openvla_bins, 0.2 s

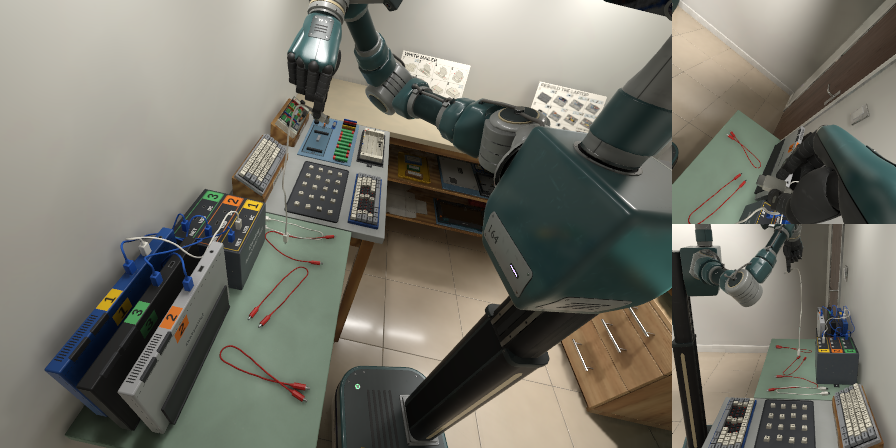R -31 -205 553, -16 72 67, -15 66 -74, 3, tips 16 34 124, 16 60 125, 7 45 63, -10 43 56, -22 42 51. Base. Camera 716, 16 -72 -68

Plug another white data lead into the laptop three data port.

128 128 128 128 128 128 0 128 128 128 128 128 128 128 128 128 128 128 128 128 128 128 128 128 128
